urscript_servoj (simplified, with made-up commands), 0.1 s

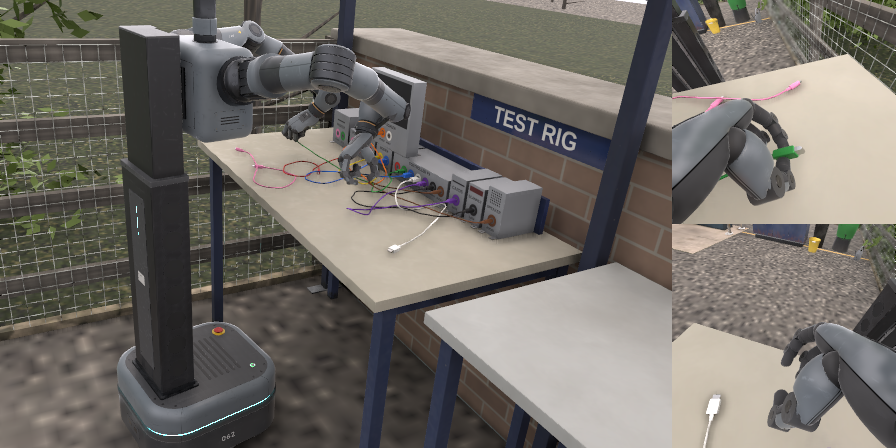R joints 84 110 -105 120 -86 102 45, 280 -437 990, 4 -47 -88, -97 19 -15, 18, tips 17 23 108, 26 71 109, 6 44 75, -13 40 67. L joints 90 39 -120 60 -64 93 35, 537 250 891, 14 43 -89, 99 -5 13, 0, tips 17 -34 107, 25 -54 109, 6 -45 63, -14 -43 56. Torso joints 677. Base. Camera -771 -1589 1568, 59 70 -41, 78 -62 7
right: servoj([1.4659, 1.9224, -1.8275, 2.0943, -1.4964, 1.7807, 0.7777])
right: rq_move(207)
right: set_thumb([0.017, 0.023, 0.108])
right: set_index([0.026, 0.071, 0.109])
right: set_middle([0.006, 0.044, 0.075])
right: set_ring([-0.013, 0.040, 0.067])
left: servoj([1.5787, 0.6854, -2.0947, 1.0433, -1.1184, 1.6277, 0.6068])
left: rq_move(255)
left: set_thumb([0.017, -0.034, 0.107])
left: set_index([0.025, -0.054, 0.109])
left: set_middle([0.006, -0.045, 0.063])
left: set_ring([-0.014, -0.043, 0.056])
set_torso([0.677])
set_base([0.000, 0.000, 0.0000])

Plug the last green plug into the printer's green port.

right: rq_move(206)
right: set_thumb([0.017, 0.022, 0.108])
left: servoj([1.5604, 0.6924, -2.1085, 0.9800, -1.1527, 1.6230, 0.5042])
left: set_thumb([0.020, -0.043, 0.104])
left: set_index([0.024, -0.045, 0.104])
left: set_middle([0.006, -0.046, 0.062])
left: set_ring([-0.014, -0.043, 0.055])
set_base([0.000, 0.000, 0.0005])
